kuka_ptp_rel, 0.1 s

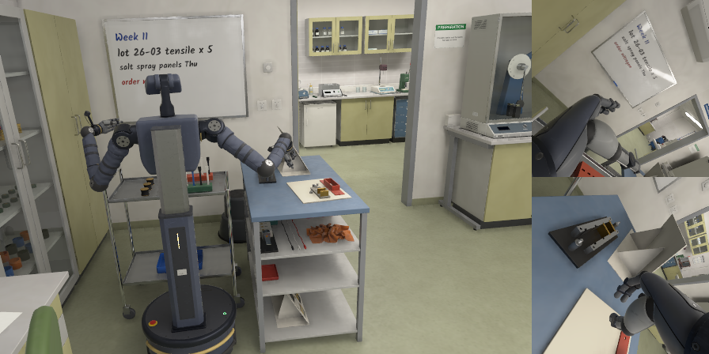R joints -37 43 61 104 58 -69 -36, 292 -674 976, -3 -35 -94, 100 0 -3, 28, tips 15 25 124, 24 68 126, 6 68 125, -10 41 66, -22 39 59. L joints 16 32 32 118 85 -66 67, 508 327 1280, 35 -93 8, -93 -35 4, 96, tips 15 12 123, 21 -106 124, 4 -106 125, -13 -107 122, -28 -104 102. Torso joints 768. Base. Camera -1978 -177 1661, 94 -14 -31, -16 -99 -4

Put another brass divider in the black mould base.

R: PTP_REL {A1 -1.61, A2 -1.41, A3 3.35, A4 -1.93, A5 2.84, A6 -0.29, A7 -4.97}
R: GRIP(28.3)
